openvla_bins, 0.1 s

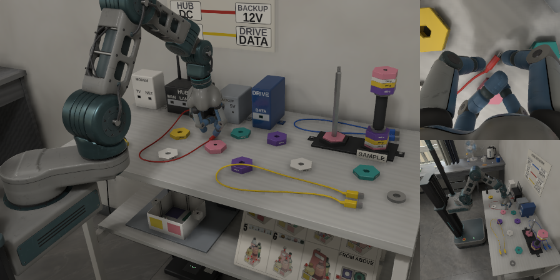R -1 -33 1349, 14 82 56, 79 25 -56, 26, tips 0 -22 157, 37 0 157, 0 22 157, 18 0 124. Base. Camera 1442, -7 -88 -47

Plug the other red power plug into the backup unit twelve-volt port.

129 128 127 129 121 122 41 128 128 128 128 128 128 128 128 128 128 128 128 128 128 128
